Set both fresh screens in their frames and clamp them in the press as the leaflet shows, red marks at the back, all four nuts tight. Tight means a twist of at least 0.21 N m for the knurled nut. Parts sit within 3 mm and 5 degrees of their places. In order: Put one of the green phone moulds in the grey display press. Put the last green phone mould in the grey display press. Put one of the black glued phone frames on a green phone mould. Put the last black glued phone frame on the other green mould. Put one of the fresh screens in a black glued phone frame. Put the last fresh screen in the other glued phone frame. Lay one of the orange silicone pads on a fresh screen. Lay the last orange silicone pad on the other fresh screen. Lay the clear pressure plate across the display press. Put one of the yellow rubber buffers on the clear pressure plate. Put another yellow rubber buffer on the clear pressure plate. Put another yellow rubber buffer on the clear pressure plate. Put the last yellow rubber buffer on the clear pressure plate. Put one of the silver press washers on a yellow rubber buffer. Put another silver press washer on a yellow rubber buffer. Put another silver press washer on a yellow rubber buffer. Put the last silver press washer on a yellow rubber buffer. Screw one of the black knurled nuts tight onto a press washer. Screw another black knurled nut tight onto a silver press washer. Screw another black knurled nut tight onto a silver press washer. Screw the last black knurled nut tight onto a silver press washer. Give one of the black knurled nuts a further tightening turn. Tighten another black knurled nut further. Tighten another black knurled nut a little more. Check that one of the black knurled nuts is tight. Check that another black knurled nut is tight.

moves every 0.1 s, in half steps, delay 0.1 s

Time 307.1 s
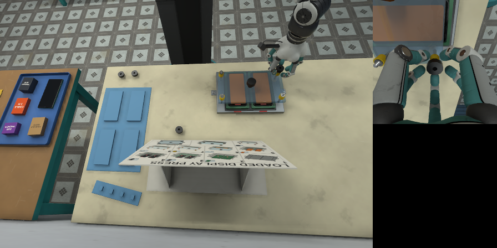C566 R574663384500600500571500571039t500473646i526492646m516523646r484522647l475492646e525523430

R499498503500398500500
R499498503499398498500
R496498502499396498500
R496498502500396500500
R498498501500404500500
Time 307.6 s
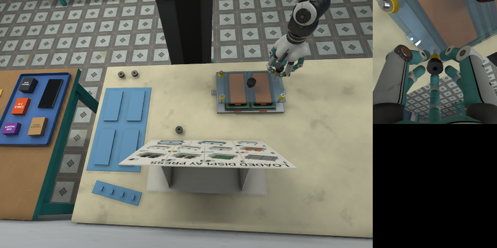C566 R574663384500600500481500598039t500473646i526492646m516523646r484522647l475492646e525523430

R498498501500442500500
R498496501500480500500
hold
hold
R497496504t500501500i499500500r501498500l501500500
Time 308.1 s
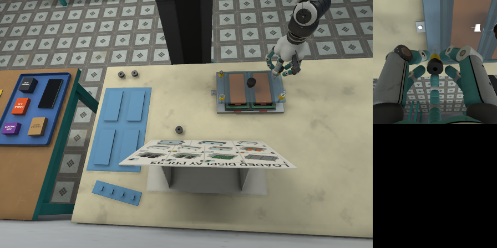C566 R574663384500600500447500585039t500473646i526492646m516523646r484522647l475492646e525523430

R497496504500502500500t500505500i496501500m498496500r503496500l504501500
R497496504500516500500i493502500m495494500r503496500
R496496502499536498500t500505500i496501500m494492500r503496500l504502500
R498498501499564498500t500505500i496501500m497496500r503496500l504502500
R498498501500588500500t500501500i496501500m498496500r503496500l504502500
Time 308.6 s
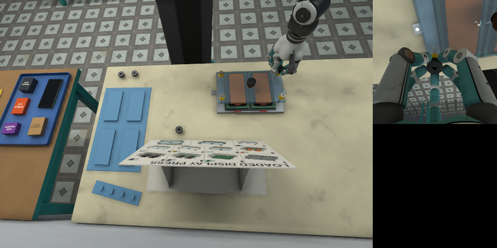C566 R574663384501600500473500596027t500478647i521493646m513517647r487517647l479493647e525523430

R499498503500598500500i498501500m499499499r501499499l503501500
R497498504500600500500t500505497i495502497m495493496r504494496l506501497
R497498504500602500500t500511495i489504494m491489493r507489493l511503494
R498498501500602500500t500514493i485506491m488486490r510485490l516504490
R498498501500602500500i486506492m489487491r509485491l515504491
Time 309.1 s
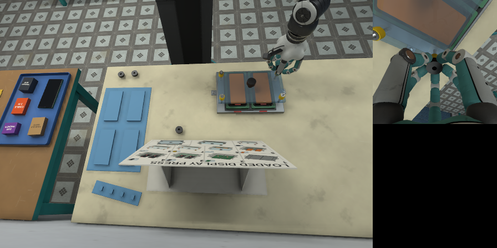C566 R574663384500600500562500578024t500479646i518493646m512515646r489516646l481494646e525523430

R499496503500604500500t500512494i487506492
R497496504500606500500r508485491
R496496502500606500500
R496496502500606500500
R496496502500606500500
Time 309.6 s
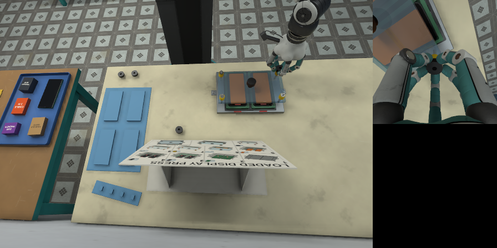C566 R574663384500600500600500491024t500480646i518494645m511516646r489516646l481494646e525523430

R496496502500606500500
R496496502500606500500
R497496504500606500500
R497496504500606500500
R496498502500606500500i488506493m491486491r507484491
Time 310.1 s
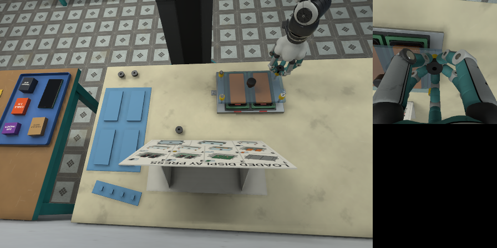C566 R574663384499600500546500411024t500480646i518494645m511516646r489516646l481494646e525523430

R497498504500606500500
R497496504500608500500
R497496504500608500500
R497498504500606500500
R497498504499606498500
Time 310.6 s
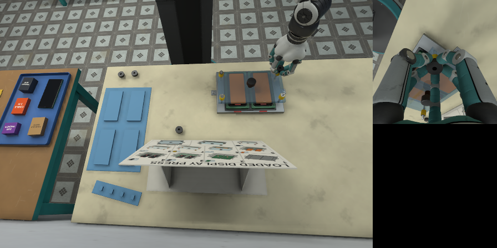C566 R574663384499600500449500414024t500480646i518494645m511515646r489516646l481494646e525523430

R497496504499606498500
R497496504500606500500
R497498504500606500500
R497498504500606500500
R497496504500606500500
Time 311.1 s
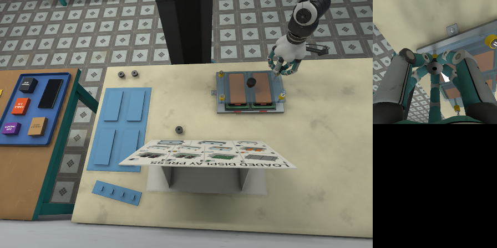C566 R574663384500600500400500497024t500479646i518494646m511515646r489516646l481494646e525523430

R497498504500604500500
R497498504500574500500
R497496504500532500500r506484491
hold
hold
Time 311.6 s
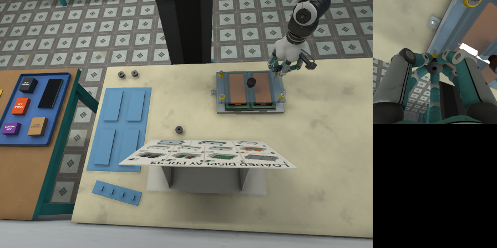C566 R574663384500600500412500548024t500479646i518494646m511515646r489516646l481494646e525523430

R499496503499496498500t500508496i492504495m494491494r504489494l509503495
R499496503499488498500t500502499i498501499m498498499r501497499l502501499
R499496503500464500500t500499500i501500500m501500500r500501500l499500500
R499498503500438500500m501500500r500501500
R499498503500416500500t500499500m501500500r500501500l499500500
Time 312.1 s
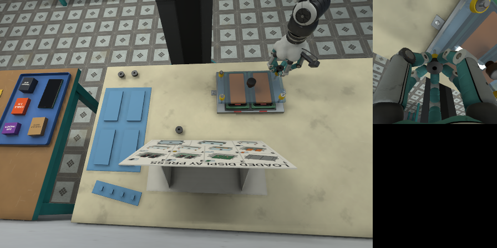C566 R574663384500600500403500524027t500478647i520494646m512517647r488517647l480493646e525523430

R499498503500402500500i500499500r499501500
R499498503500398500500t500496500i503498500m502502500r498503500l496499500
R498498501500398500500i505497500m504504499r497504500l495499500
R496498502500398500500i505497500m504504499r497504500
R496498502500396500500i503499500m502503500
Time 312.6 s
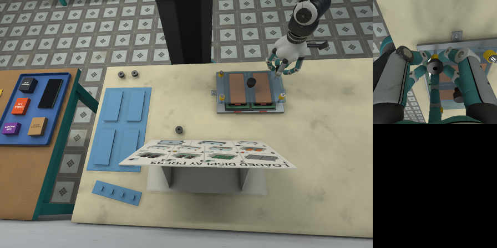C566 R574663384500600500431500428036t500474647i525491646m516521646r485521647l475492646e525523430

R498498501500396500500t500499500
R498498501500398500500
R499498503500398500500
R497498504500398500500
R496498502500398500500
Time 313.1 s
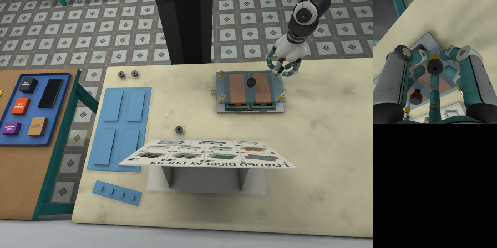C566 R574663384500600500521500402038t500473647i526491646m516522647r484522647l475492646e525523430

R498496501500396500500
R498496501500396500500
R499498503500398500500
R499498503500398500500
R499498503500398500500
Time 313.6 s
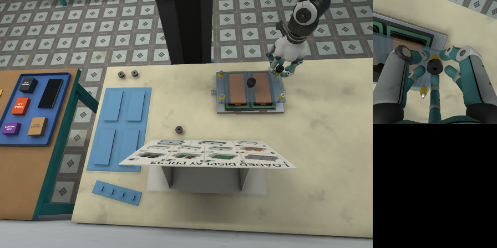C566 R574663384500600500588500453038t500473647i526491646m516522647r484522647l475492646e525523430

R496498502500398500500
R496498502500396500500
R498498501500396500500
R499498503500398500500
R499498503500398500500
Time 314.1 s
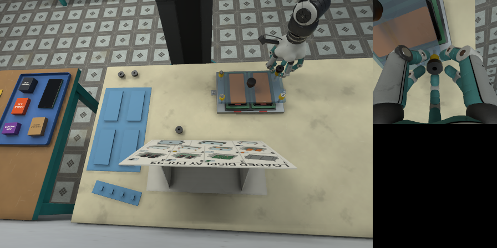C566 R574663384500600500588500547038t500473647i526491646m516522647r484522647l475492646e525523430

R498498501500398500500
R496498502499398498500
R496498502499396498500
R499496503498396501500
R499496503498398501500
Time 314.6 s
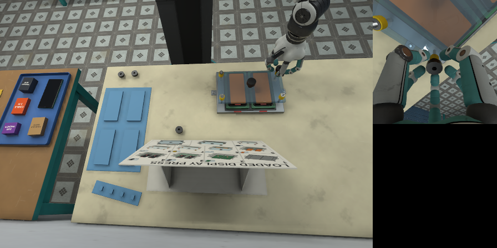C566 R574663384500600500501500600038t500473647i526491646m516522647r484522647l475492646e525523430

R499498503500398500500
R496498502500404500500
R496498502500440500500
hold
R498498501
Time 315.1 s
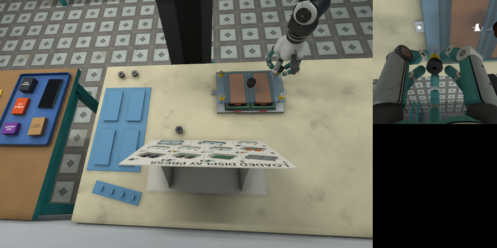C566 R574663384500600500448500585038t500473647i526491646m516522647r484522647l475492646e525523430

hold
Rt500502500i499500501m499498500r501498500l501500501
Rt500506500i496501501m497496500r503496500l504501501
R500496500500502500500i492503500m497496500r503496500l504501500
R500496500500516500500t500506500i494502500m497496500r503496500l506502500
R498498501499536498500t500505500i494502500m497495500r503495500l506502500
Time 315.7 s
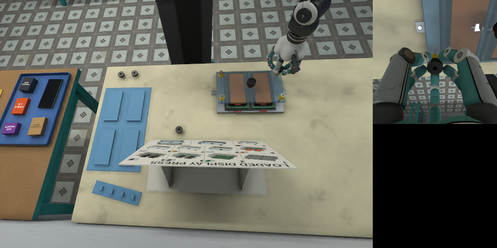C566 R574663384500600500452500588029t500479647i521493647m513518647r487519647l478493647e525523430

R497498504499566498500t500502500i498501500m498497500r501499500l503501500
R497498504500592500500t500504497i493503496m496495496r504494496l506502496
R499500503500602500500t500509495i487506492m492490493r508489493l511503493
R499498503500604500500t500511493i484507490m491489491r509487491l514504491
R499496503500606500500t500511494m490488492r509487491l514504492
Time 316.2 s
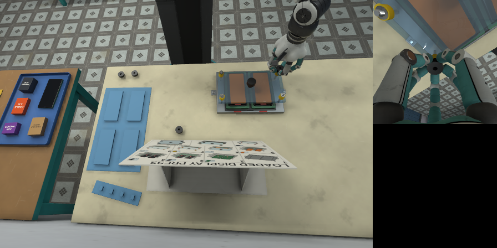C566 R574663384500600500541500591023t500481646i518492646m512516646r488516646l481494646e525523430

R499496503500606500500i485508491
R499496503500606500500
R499496503499606498500
R499496503499606498500
R499496503500606500500
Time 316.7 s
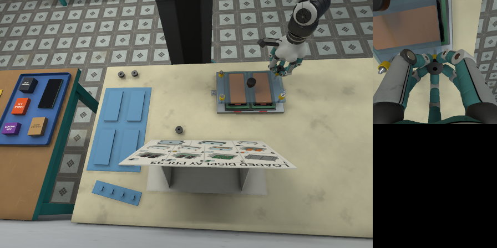C566 R574663384500600500597500525023t500481646i518492646m512516646r488516646l481494646e525523430

R498496501500606500500
R498496501500606500500
R498496501500606500500
R500496500500606500500i485509491r510488492l514502492
R500496500499606498500
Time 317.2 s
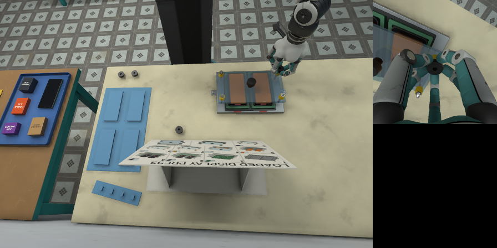C566 R574663384499600500573501432023t500481646i518493646m512516646r488516646l481494646e526523430

R498496501499606498500
R498496501500606500500
R498496501500606500500
R498496501500606500500
R498496501500606500500
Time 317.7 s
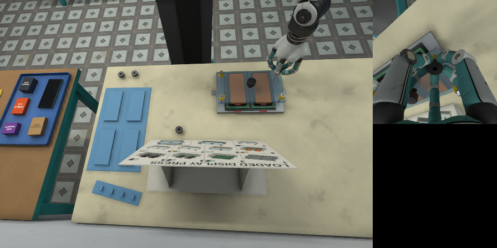C566 R574663384500600501481501402023t500481646i518493646m511516646r488516646l481494646e525523430

R498496501498606501500
R498496501498606501500
R498496501500606500500r511489492
R498496501499606498500
R498496501500606500500
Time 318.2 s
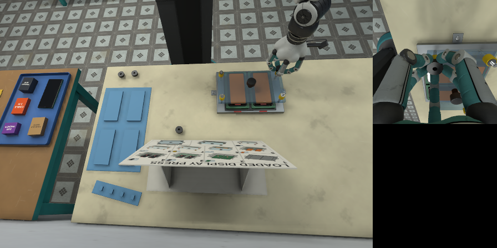C566 R574663384500600500407500463023t500481646i518493646m511516646r488516646l481494646e525523430

R498496501500606500500
R496496502500606500500
R496496502500598500500
R496496502500562500500
hold
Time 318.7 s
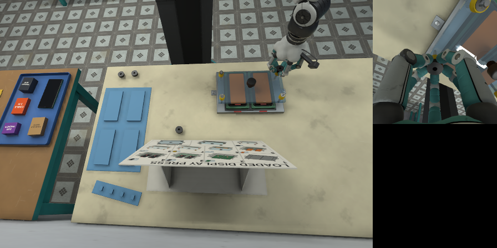C566 R574663384500600501411500546023t500481646i518493646m511516646r488516646l481494646e525523429

Rt500509495i487508492m493490493r511491493l511502494
R499496503500500500500t500510495i486509491m492489492r512489492l513502493
hold
Rt500508496i487508492m492490494r510490493l511502495
Rt500506497i490507494m494492495r509492494l509501496
R496496502
hold
R495494503
hold
Rt500508496i488508493m493491495r510492494
Rt500509496i487509492m492490494r511490493l511502495
Rt500510495i485509491m492488493r512489492l513503493
R495496503500498500500t500505497i492505496m496494496r506494496l507501497
R495496503500496500500t500499500i500500501m500501500r500501500l500499500
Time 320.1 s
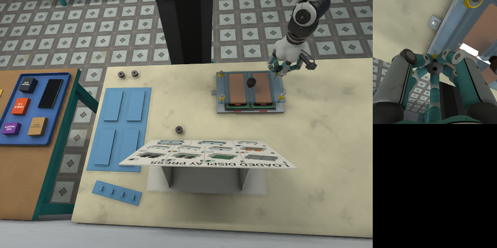C566 R574663384500600500412500547024t500481646i518493646m512516646r488516646l481494646e525523430

R496494502498478501500i501500500r500501500l499500500
R496496502498450501500m501501500r500501500
R496498502500426500500t500500499i501500499r500501499l499501499
R496498502500410500500t500499500i501500500m501501500
R497498504500400500500t500496499i505499500m503504500r498504500l495499500
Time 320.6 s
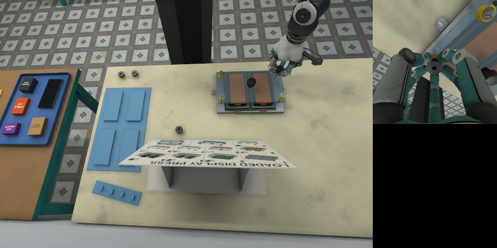C566 R574663383500600500400500506028t500478647i520493646m512517646r486518646l479492646e525523430

R497498504500398500500t500495499i505499500l495499500
R499498503500398500500
R498498501500398500500t500498500l498500500
R498498501500396500500t500500501m501501501
R498496501500396500500t500500501i501500500
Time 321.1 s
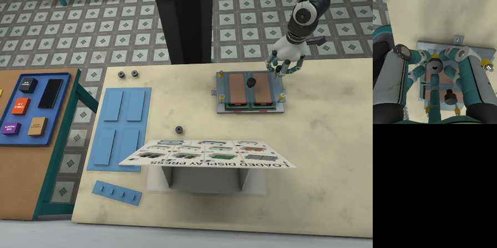C566 R574663384500600500438500421037t500473646i525492646m515521646r484522646l474492646e525523430

R499496503500398500500
R499498503500398500500
R496498502500398500500
R498498501500398500500
R498498501500398500500
